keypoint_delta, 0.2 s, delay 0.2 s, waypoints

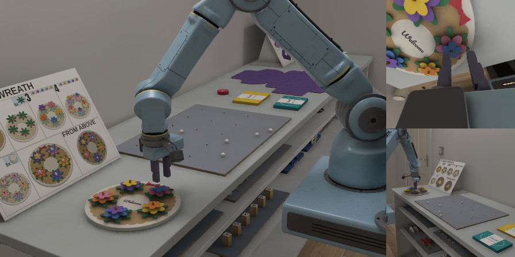R -99 500 1052, 1 100 1, 67 -1 74, 26. Base. Camera 563, -1 34 94, 100 3 0

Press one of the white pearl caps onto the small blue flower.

R551488569504500504498500497 B500500500
